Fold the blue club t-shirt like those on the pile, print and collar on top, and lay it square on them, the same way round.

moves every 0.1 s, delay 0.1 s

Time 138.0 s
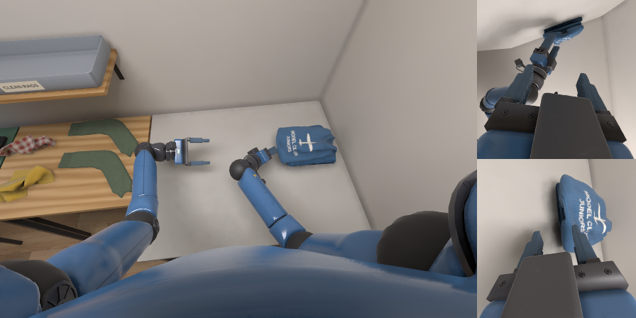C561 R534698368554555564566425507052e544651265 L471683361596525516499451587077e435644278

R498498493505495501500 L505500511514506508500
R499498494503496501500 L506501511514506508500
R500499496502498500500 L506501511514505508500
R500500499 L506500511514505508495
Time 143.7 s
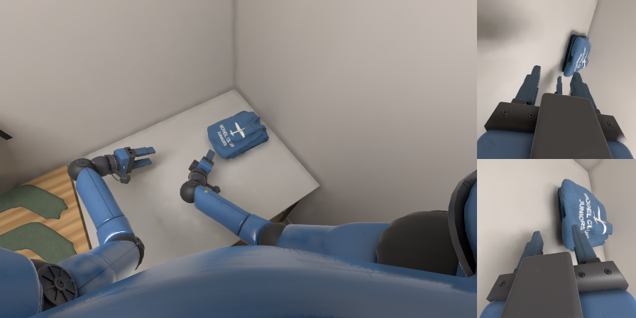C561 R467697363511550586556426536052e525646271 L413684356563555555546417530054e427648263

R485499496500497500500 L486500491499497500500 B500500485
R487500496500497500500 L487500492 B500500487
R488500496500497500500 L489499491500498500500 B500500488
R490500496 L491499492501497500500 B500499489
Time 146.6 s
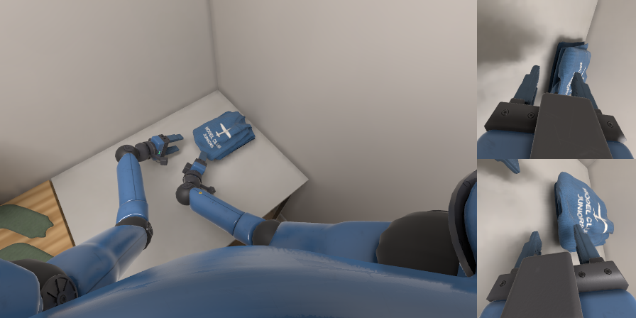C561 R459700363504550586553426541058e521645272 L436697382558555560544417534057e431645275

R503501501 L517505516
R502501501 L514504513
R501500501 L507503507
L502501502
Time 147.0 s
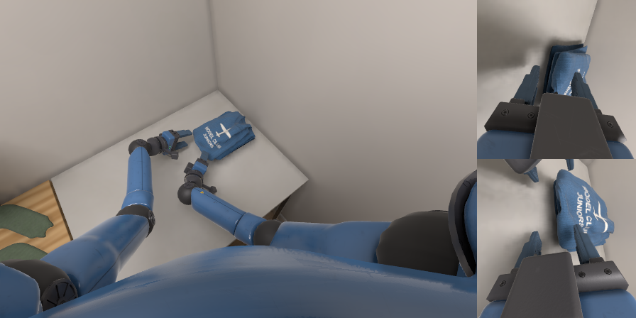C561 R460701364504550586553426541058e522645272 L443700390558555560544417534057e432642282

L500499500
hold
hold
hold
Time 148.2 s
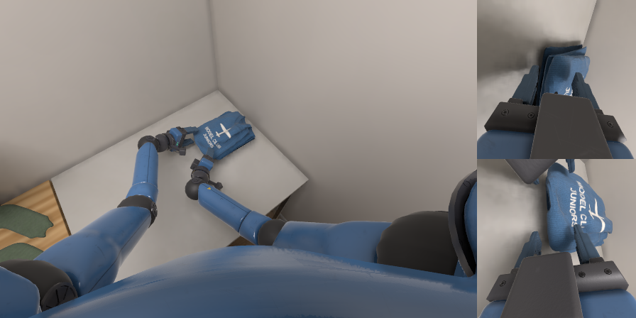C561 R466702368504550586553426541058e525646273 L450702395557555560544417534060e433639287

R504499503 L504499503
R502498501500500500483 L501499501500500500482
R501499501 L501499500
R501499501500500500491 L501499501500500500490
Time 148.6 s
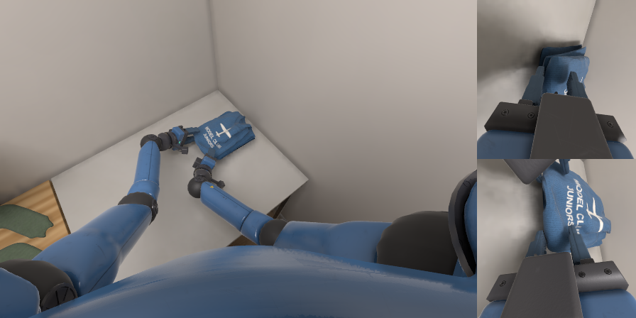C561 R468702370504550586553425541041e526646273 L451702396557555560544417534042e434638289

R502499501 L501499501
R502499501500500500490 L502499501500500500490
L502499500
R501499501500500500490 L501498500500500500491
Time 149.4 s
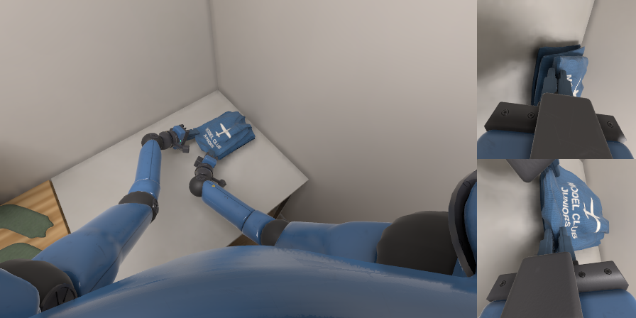C561 R469701370504550586553425541012e527647273 L452701397557556560544417534006e434638289

L500499500
hold
hold
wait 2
R501496500 L500496500
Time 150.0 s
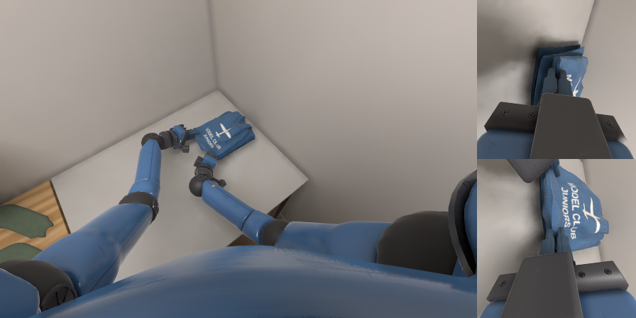C561 R469701371504550586552425541007e527647273 L452701397557556560544417534006e434638289

R501492500 L499492500499500501500
R502490500 L499490499
R502488501 L499487500499500502500
R503485501 L499485500499500502500
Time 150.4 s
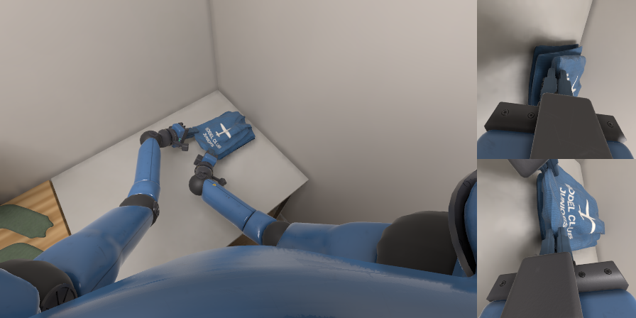C561 R470697371504550586552426541007e528647272 L452698397557557559545418535006e435639288

R503483501 L499483500499500502500
R503482501 L500482500498500502500
R503480502 L501480502
R504479503 L502478503499500502500
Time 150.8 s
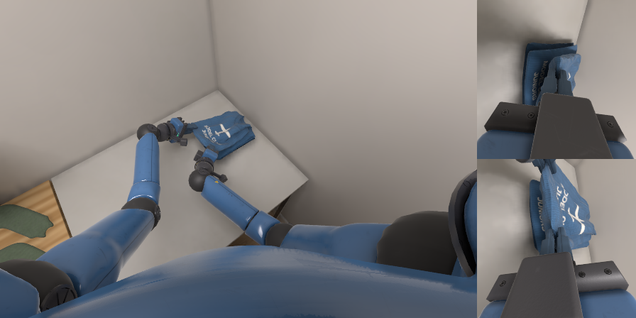C561 R471690371504550586552426541007e530648271 L452690397555560558548420537006e436640286

R506477504 L504477503499500502500
R507476505 L505476504498500502500
R508475506 L507475506498500502500
R509475507500501501500 L509475507499500502500
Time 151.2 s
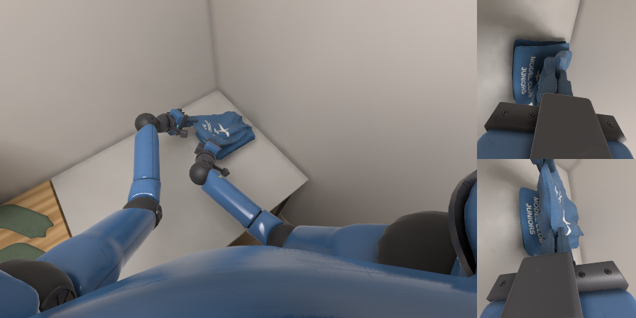C561 R474680373504550586553426541007e532649270 L453680399553563557550423539006e437640286

R510475508 L510476507499501502500
R511475509 L511475508499501502500
R512475509499500501500 L512474510499500502500
R514475510 L513475510498500501500
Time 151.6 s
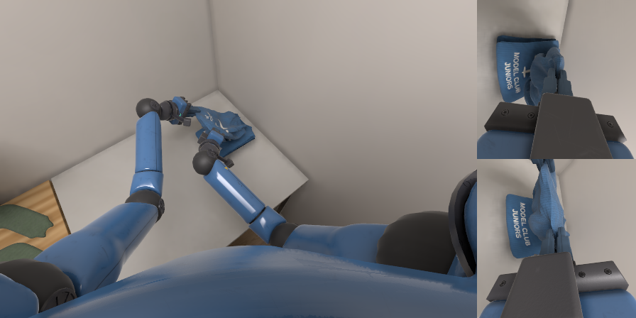C561 R478669377504551586554426541007e533649271 L458669402551566555553425540006e438638290

R514476511 L514475511498500501500
R515477512500500501500 L515477511499500502500
R516477512499500501500 L516477512499500502500
R516478513499500501500 L517478512499500502500
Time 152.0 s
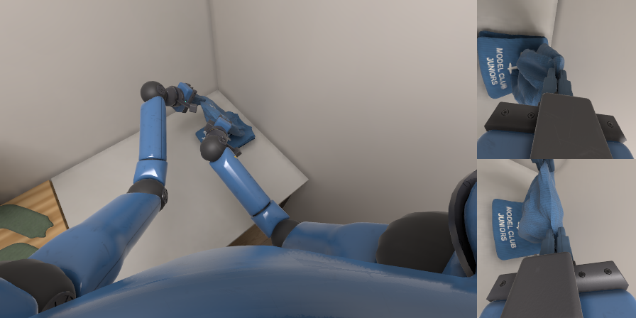C561 R485658382503552585555428542007e534648273 L464658407549568554554427542006e441633296

R517479513 L517479512499500502500
R517481513500500501500 L517481513499500501500
R517482513 L517482514
R517484513 L517484513
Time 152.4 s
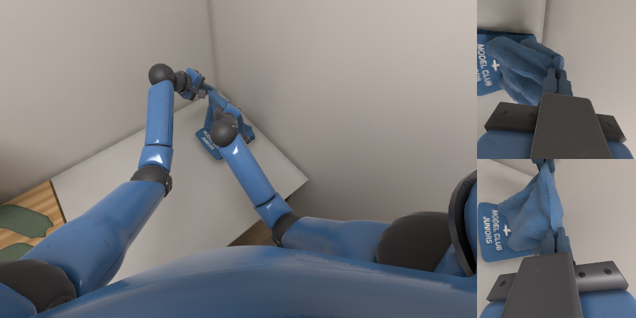C561 R492650388502553585555429543007e534647277 L472649413548570553556429543006e444628303

R517485513 L517485513
R517487513 L517486512
R517488512 L517487512
R516489512 L516489512
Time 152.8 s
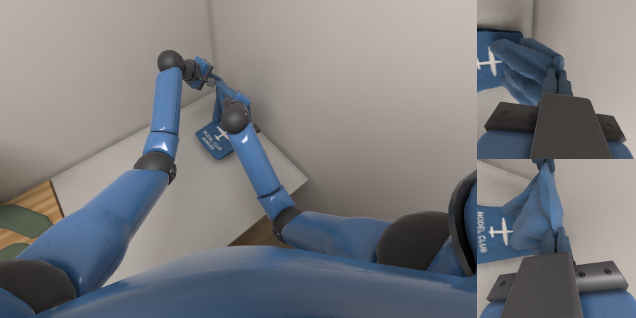C561 R500643394502553585555429543007e535646281 L479643419548570553556429543006e448621309

R515490512 L515490511
R514491510 L513492510
R512492509 L512492509
R511493508 L511493508
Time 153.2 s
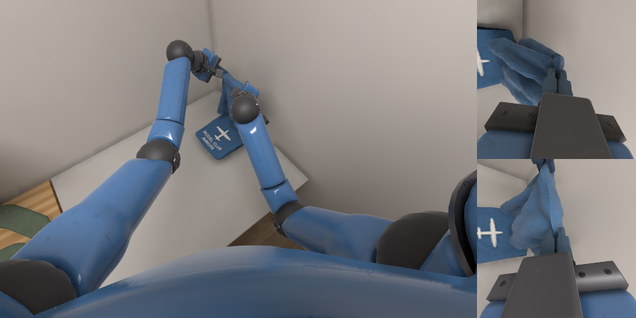C561 R506639399502553585555429543007e536645285 L486639424548570553556429543006e451615314

R510494507 L510494507
R508495506 L508495506
R506497504 L506496504
R503498502 L503497502
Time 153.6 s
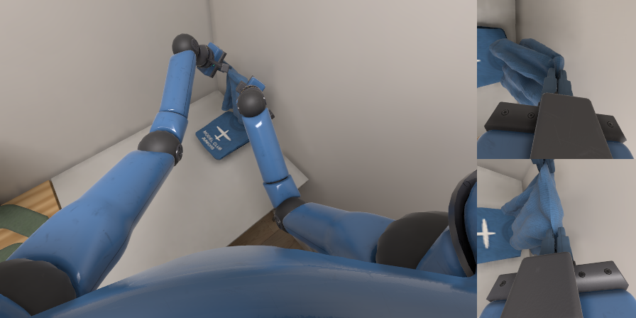C561 R510637402502553585556429543007e537644287 L490637427548570553556429543006e453610317

hold
hold
R500499499499500500500
hold
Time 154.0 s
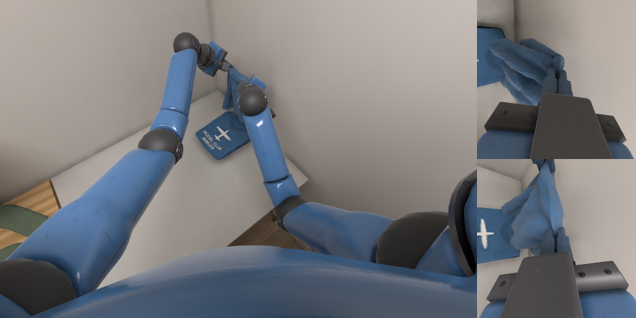C561 R511637402502553585555429543007e537644288 L491637427548570553556429543006e454609318

hold
hold
hold
hold
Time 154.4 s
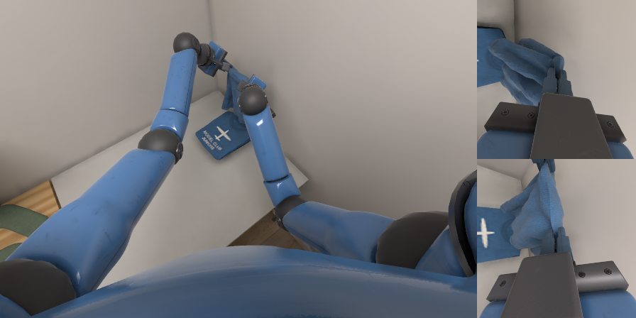C561 R511637402502554584555429544007e537644288 L490637427548570553556429543006e454609318

hold
hold
hold
hold
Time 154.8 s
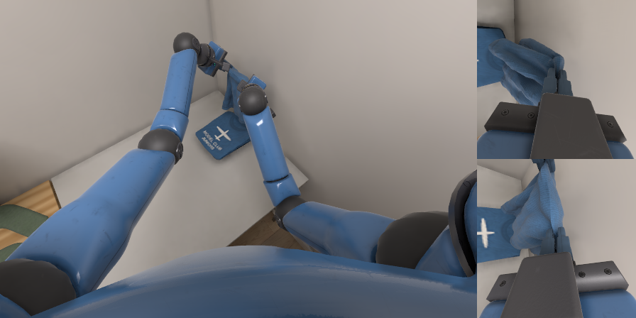C561 R511637402502554584555429544007e537644288 L490637427548570553556429543006e454609318

hold
hold
hold
hold
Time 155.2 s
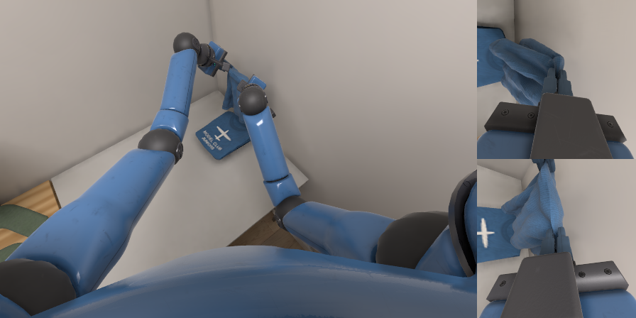C561 R511637402502554584555429544007e537644288 L490637427548570553556429543006e454609318

hold
R502501501 L502501501501500500500
R505502503 L505502503502499499500
R507503505 L507503505503499497500
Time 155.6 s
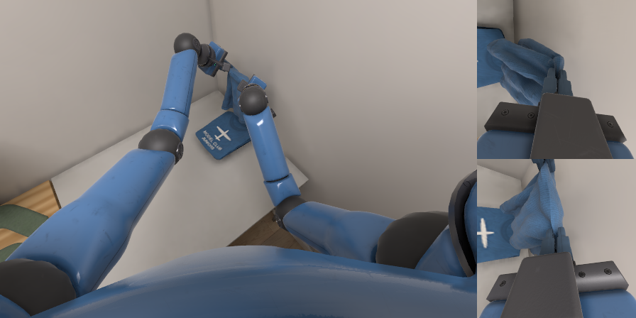C561 R511637403502554584555429544007e537644288 L491637428548569554555429543006e454609318

R509504507500501500500 L508504507504498497500
R510506508 L510505508505498497500
R511507508 L511507508505498496500
R511508508 L511508508505498496500
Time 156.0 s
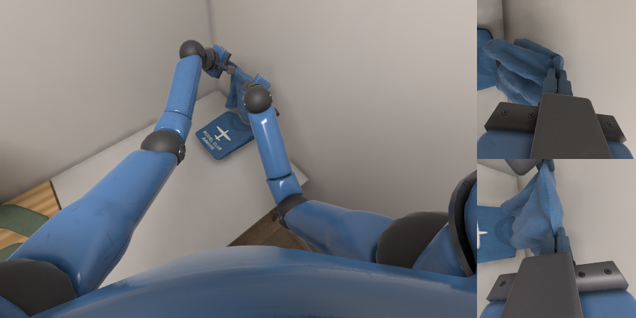C561 R515640406503554584556429543007e538644289 L495639431550563559551423540006e455609317

R511510508499501500500 L511510508505498496500
R510512507 L509512507505498497500
R508514506 L507514506505498497500
R507516504500501499500 L506515505504498497500
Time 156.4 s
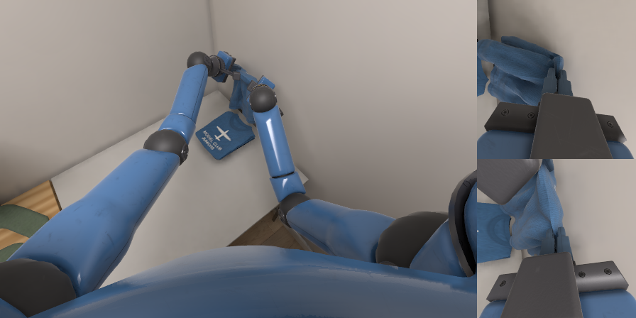C561 R520645410503554584556430543007e540644290 L499645435551556565545418535006e457609317

R505517503 L505516504503499497500
R503517502 L503516503503499498500
R502515501499500500500 L502515502502499498500
R500513500 L501514500502500498500
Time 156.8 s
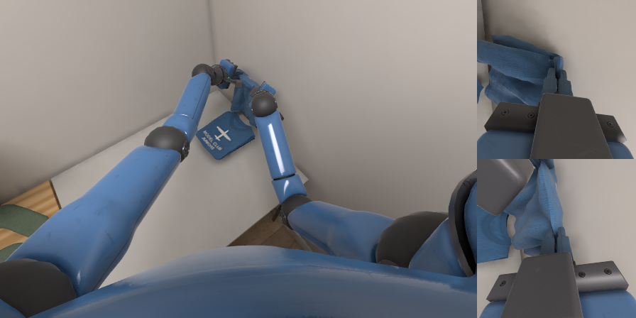C561 R522652411505555584556429543007e541644289 L501652436552551569541415532006e458607319

R499511499 L500511500
R499509499 L499509499
R500506499 L499506499500500499500
R500504499
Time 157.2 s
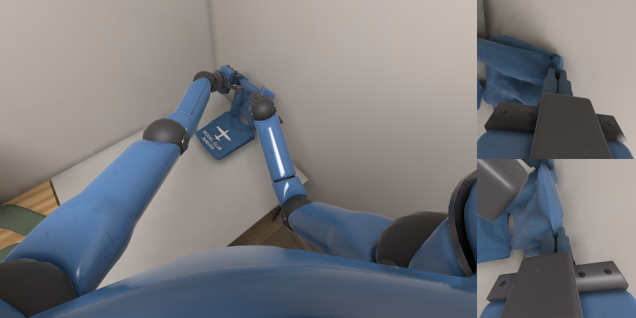C561 R522657411505555583556429544007e541645288 L501657436553549569540414531006e458603321

R500501499
hold
hold
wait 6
R497501498 L498501497
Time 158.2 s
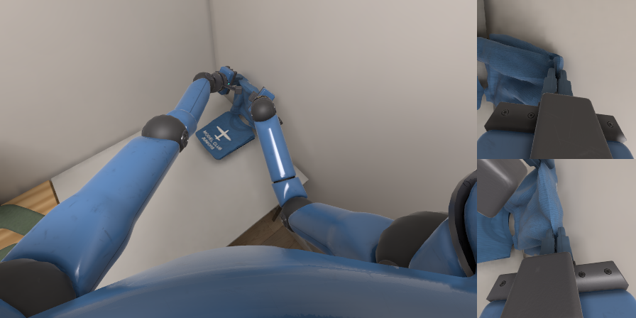C561 R522658411505555583556429544007e541645288 L501658436553549569540414531006e458601322

R495502496 L495502495500500501500
R493503494 L493504494
R492503493 L492503494499500501500
R491504493 L491504492
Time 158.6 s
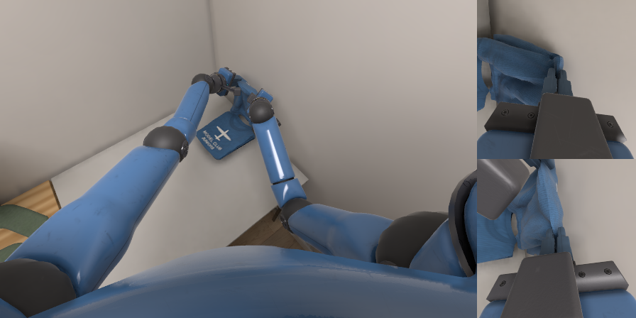C561 R520659409504555583556430544007e541645287 L499658435552550569540414531006e457608318

R490504492 L490504492499500501500
R490505491 L489505491
R489505491 L489505491500500501500
R488505490 L488506490499500502500
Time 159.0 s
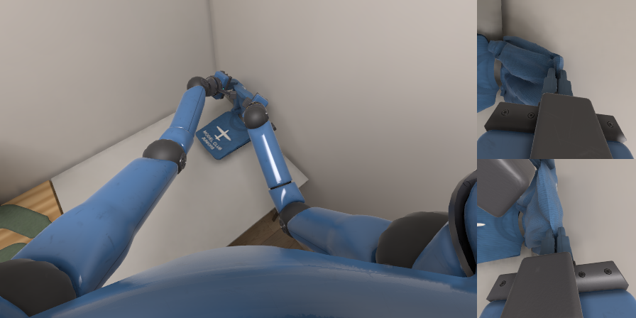C561 R516661406505555583556429544007e540646284 L495660432552552568542415533006e454615313

R488505490501500499500 L488505490
R487506490 L487506490499500501500
R486507489 L486506489499500501500
R485507488500500499500 L486506489
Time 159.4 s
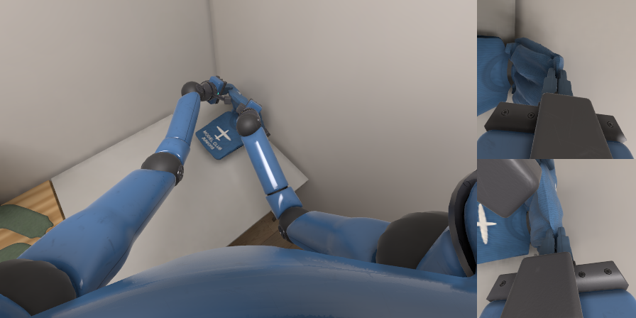C561 R510663402505554584555429543007e539647281 L489663427550554567544417534006e452622309

R486507488 L486507488
R485507489501500500500 L485508488
R485508488 L485509488
R485510488 L485509488
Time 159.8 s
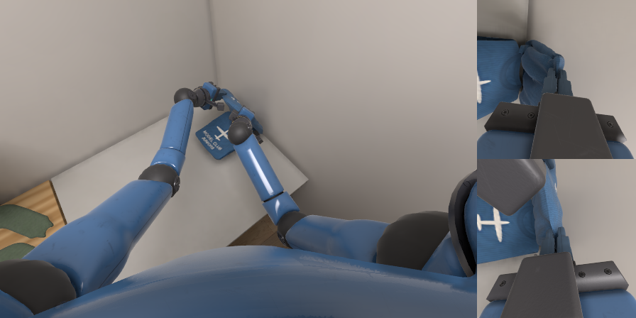C561 R503667397506554584555428542007e538648278 L483667422550555567544417535006e449628303

R485510488500500499500 L485509489
R485510488 L486511489
R485511488 L486511488
R486512489 L485512488
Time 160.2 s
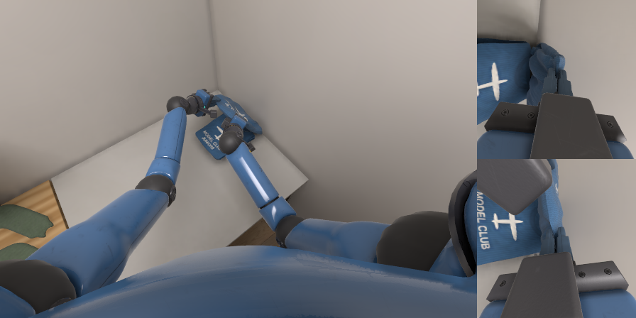C561 R497671392506553584554427542007e537648276 L477671417550555567544417534006e446632298

R487512489501500500500 L486513489
R487513489 L487512490
R487514490500500499500 L487514490
R488514490 L488514490
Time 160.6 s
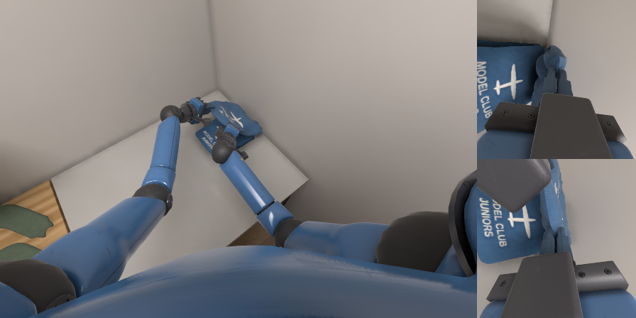C561 R491677387506553585554427542007e536649274 L470677412550555567544417534006e443636293

R488514490 L488515490
R489515491 L489514491
R489514492501500500500 L489514492
R490514492 L489515492
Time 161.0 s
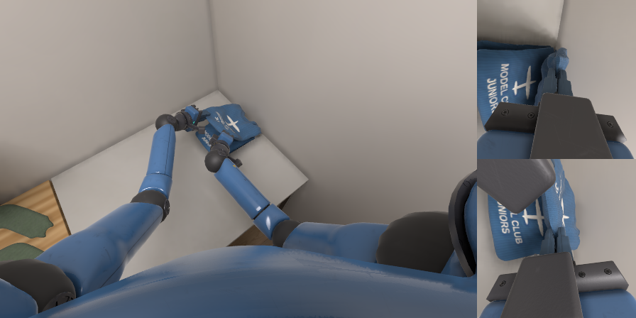C561 R485684383507553585553426542007e534648273 L465683408550554567544417534006e441638290

R490514492 L490515492
R491514493500499499500 L492514493
R491513493 L492513494
R492512493 L491512493
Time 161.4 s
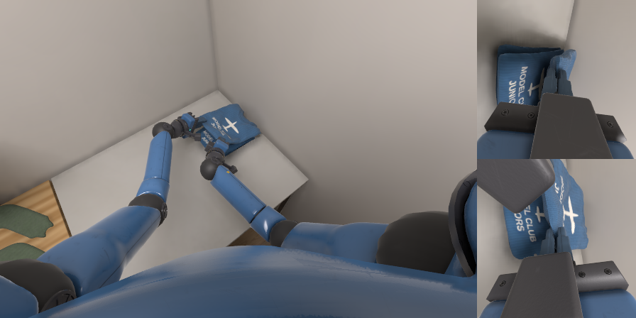C561 R481690379507552585552425541007e532648273 L461690405550554567544417534006e440639288

R492511494501500500500 L492512493
R492510494501500499500 L492511494
R493509494 L492510494
R493508494 L493508494
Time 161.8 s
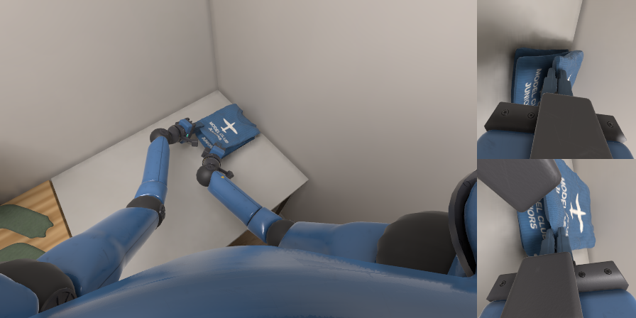C561 R477695377507551586552425540007e530648273 L457695402550554567544417534006e438640287

R493507494501500499500 L494508494
R494506495 L494507495501500499500
R495505496 L495505496
R497502497 L497502498
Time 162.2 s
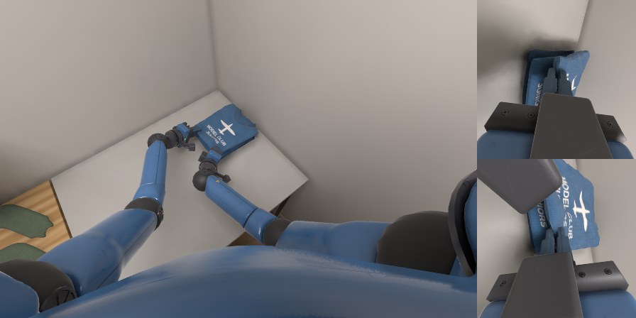C561 R474699374508550586551424540007e528647274 L454699400550554568543417534006e437640286

R499500499 L499501499
hold
hold
hold
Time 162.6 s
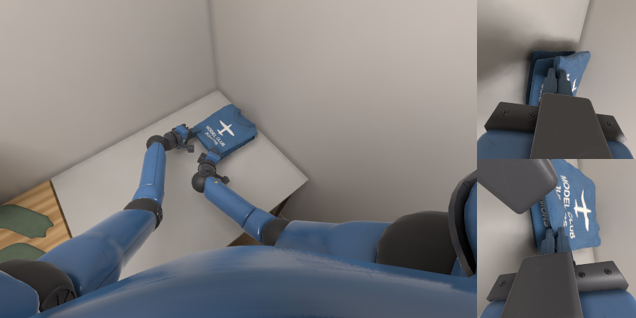C561 R474699374508550586551424540007e527647274 L453700399551553568543416534006e437640286

R499500499 L499500499
R497501499 L497500499
R496501499 L496501499
R497501498 L497501499
R498501499 L498500499
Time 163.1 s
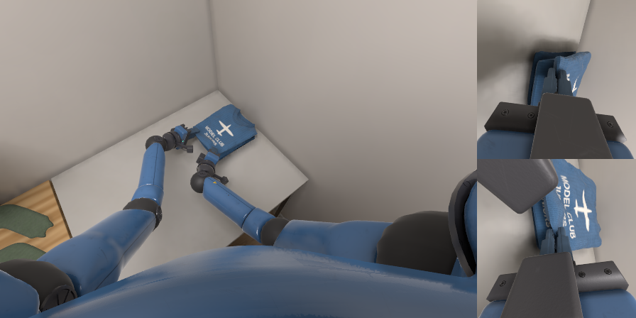C561 R472700373508550586551424540007e527646274 L452700399551553568543416534006e436640286

hold
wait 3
R500500499500500500506 L499499499500500500504
R499499498500500500513 L499499499500500500514
L498499498
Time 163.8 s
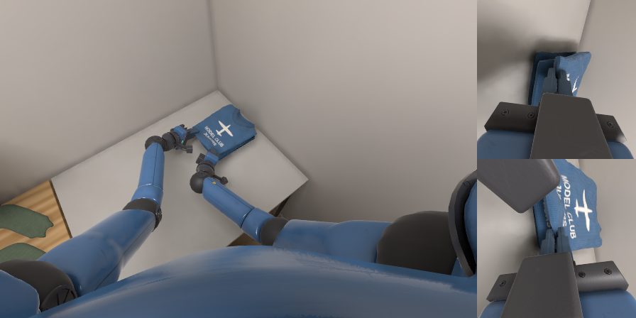C561 R472700373508550586551424540007e526646274 L452700398551553568543416534006e436640285

R499499498500500500519 L498499498500500500524
R498499498
R498499498500500500505 L499499499500500500506
R497498497 L497499497
